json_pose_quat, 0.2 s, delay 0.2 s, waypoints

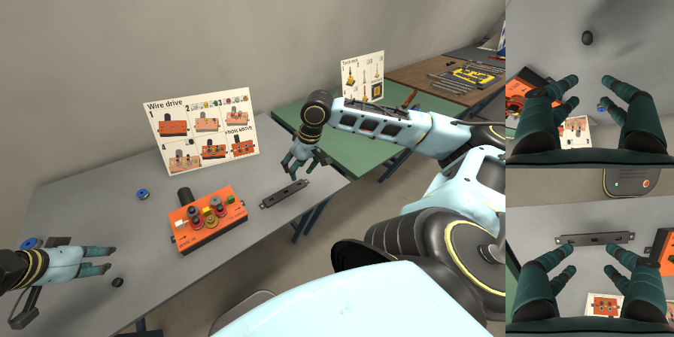R 371 -351 151, 0 0 -100, 1 100 0, 44, tips 18 -30 131, 19 30 131, -19 30 131, -19 -29 131. L 403 242 114, 30 -17 -94, 50 86 0, 31, tips 18 24 131, 19 -24 131, -19 -24 131, -19 24 131. Base. Camera 119 -41 573, 58 -32 -75, -48 -88 0
{"right": {"position": [0.371, -0.351, 0.151], "rotation": [0.000, 0.005, 1.000, 0.001], "gripper": 0.044, "thumb": [0.018, -0.030, 0.131], "index": [0.019, 0.030, 0.131], "middle": [-0.019, 0.030, 0.131], "ring": [-0.019, -0.029, 0.131]}, "left": {"position": [0.403, 0.242, 0.114], "rotation": [0.168, 0.256, 0.951, -0.045], "gripper": 0.031, "thumb": [0.018, 0.024, 0.131], "index": [0.019, -0.024, 0.131], "middle": [-0.019, -0.024, 0.131], "ring": [-0.019, 0.024, 0.131]}, "base": [0.000, 0.000, 0.000]}

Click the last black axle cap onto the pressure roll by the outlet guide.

{"right": {"position": [0.371, -0.350, 0.151], "rotation": [0.000, 0.005, 1.000, 0.000], "gripper": 0.045, "index": [0.019, 0.031, 0.131], "middle": [-0.019, 0.029, 0.130], "ring": [-0.019, -0.029, 0.130]}, "left": {"position": [0.404, 0.243, 0.114], "rotation": [0.168, 0.255, 0.951, -0.045], "gripper": 0.030, "thumb": [0.019, 0.024, 0.131], "middle": [-0.019, -0.023, 0.131], "ring": [-0.019, 0.023, 0.131]}, "base": [-0.009, -0.014, 0.046]}
